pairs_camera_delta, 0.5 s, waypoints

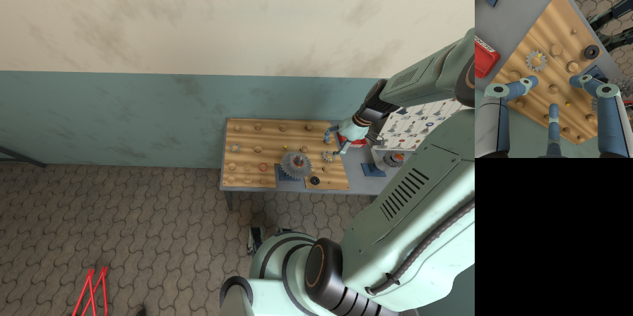R 412 -54 662, -1 47 88, -97 19 -12, 58, tips 0 -37 147, 32 18 147, -32 19 147. Base. Camera 1507, 0 -46 -89

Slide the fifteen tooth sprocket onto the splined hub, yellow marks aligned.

position x=+48 y=+22 z=+86 rotation rx=+0.6 ry=-2.2 rz=-5.1 grip=-1 thumb thumb_x=+0 thumb_y=+0 thumb_z=+0 index index_x=+0 index_y=+1 index_z=+0 middle middle_x=+0 middle_y=+0 middle_z=+0 | base forward=+0 left=+0 turn_left=+0.0
